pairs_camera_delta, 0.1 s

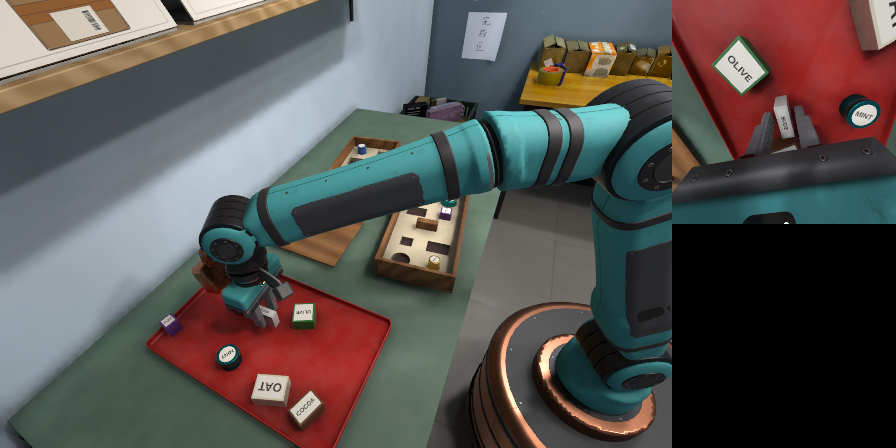R -138 175 653, 8 74 66, -42 63 -65, 30. Base. Camera 584, -7 -75 -66

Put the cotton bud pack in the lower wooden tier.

position x=-1 y=+1 z=+0 rotation rx=-0.4 ry=-0.1 rz=+0.1 grip=-30 | base forward=+0 left=+0 turn_left=+0.0
